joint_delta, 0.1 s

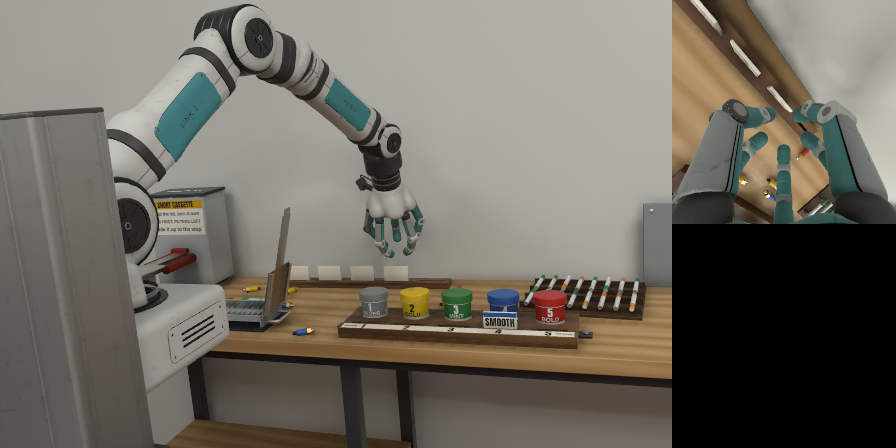R joints 16 44 78 13 38 66, 768 -166 106, 37 3 -93, 0 -100 -4, 44, tips 0 -30 147, 28 -9 146, 18 24 147, -18 24 147, -28 -9 147. Torso joints 683. Base. Camera -590 -599 427, 91 38 -18, 37 -92 -9

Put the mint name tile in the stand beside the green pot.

R480535462480494639499t500500500i500500500m500500500r500500500l500500500 B500500500
